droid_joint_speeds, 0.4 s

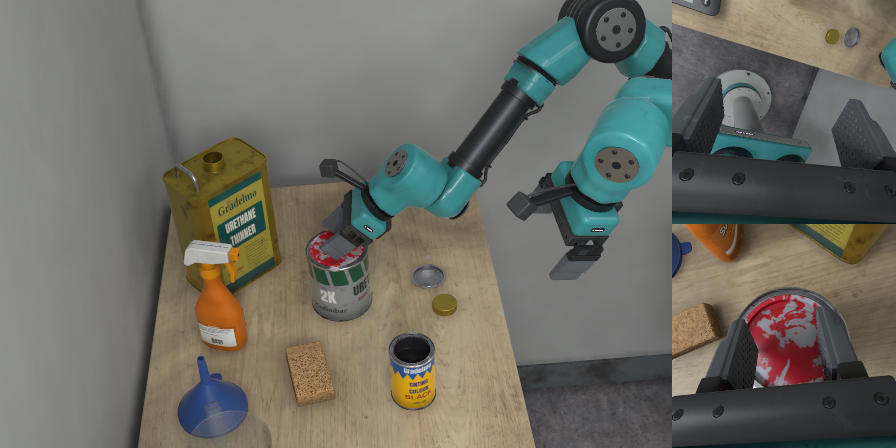R joints -19 48 93 -98 26 -84, 810 -5 149, 73 3 -68, 5 -100 0, 52. L joints -18 -3 107 -17 60 -141, 479 271 391, 36 -18 -92, 25 -93 28, 94. Camera 612 1257 1259, 11 -75 -65, -99 -9 -8

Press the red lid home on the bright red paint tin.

[0.02, 0.02, 0.02, -0.09, -0.01, 0.08, 0.45, 0.00, 0.00, 0.00, 0.00, 0.00, 0.00, 0.00]
